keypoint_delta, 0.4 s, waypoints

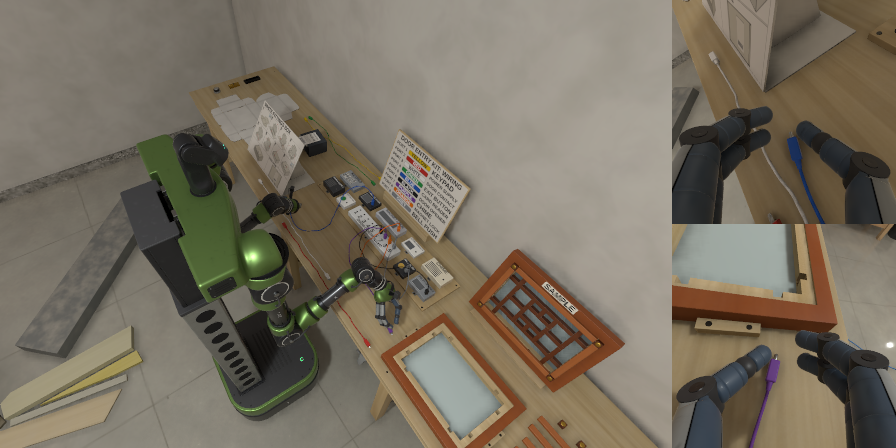R 207 1288 550, 25 64 -72, -79 -30 -54, 22, tips 0 -20 145, 12 19 146, -12 19 146. L -220 1289 1145, -15 64 75, 95 30 -6, 22, tips 0 20 146, 12 -19 147, -12 -19 147. Base. Camera 1360, 0 79 62, 100 0 0

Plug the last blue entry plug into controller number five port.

R500500500504502502497499497t500500500i500500500m500500500 L507553489499503499491500497i500500500m500500500 B500500500
